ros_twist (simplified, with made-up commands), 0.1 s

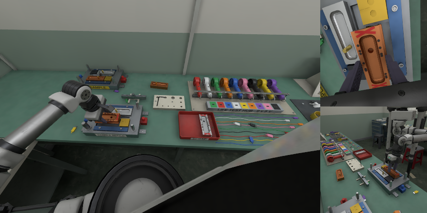R 648 107 84, 17 -8 -98, -89 41 -19, 46. Base. Head -22 52. Camera 241 -28 585, 57 -23 -79, -38 -93 0

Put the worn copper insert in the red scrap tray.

twist: {linear: {x: -0.006, y: -0.018, z: 0.116}, angular: {x: 0.10, y: 0.14, z: -0.27}}
gripper: {position: 0.036}
cmd_vel: {linear: {x: 0.000, y: 0.000}, angular: {z: 0.00}}
head: {pan: 0.00, tilt: 0.00}
